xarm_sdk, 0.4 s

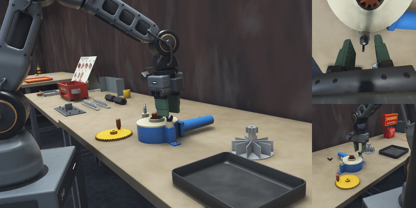R 472 86 98, 0 0 -100, 76 65 0, 38. Base. Camera 353 -709 279, 10 98 -20, 99 -12 -8
arm.set_servo_cartesian([471.6, 86.4, 97.9, -180.0, 0.0, 130.7])
arm.set_gripper_position(340)
base.move(0.0, 0.0, 0.0)

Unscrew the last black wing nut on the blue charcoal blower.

arm.set_servo_cartesian([472.4, 84.6, 79.8, -180.0, 0.0, 130.7])
base.move(0.1, 0.0, 0.0)
